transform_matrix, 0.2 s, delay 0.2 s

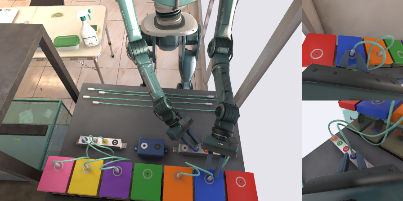R 613 62 66, 55 62 -56, 74 -67 0, 22. L 748 89 158, 78 -25 -57, -31 -95 0, 22. Base. Camera 907 -117 881, -53 1 -85, 3 100 -1
right matrix: 0.371 0.744 0.555 0.613 0.415 -0.668 0.618 0.062 0.830 0.001 -0.557 0.066; gripper: 0.022
left matrix: 0.538 -0.311 0.783 0.748 -0.179 -0.950 -0.254 0.089 0.824 -0.004 -0.567 0.158; gripper: 0.022
base: 0.000 0.000 0.000

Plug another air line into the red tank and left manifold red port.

right matrix: 0.393 0.775 0.494 0.587 0.536 -0.630 0.562 0.033 0.747 0.044 -0.664 0.146
left matrix: 0.580 -0.427 0.694 0.685 -0.376 -0.896 -0.237 0.106 0.723 -0.123 -0.680 0.189
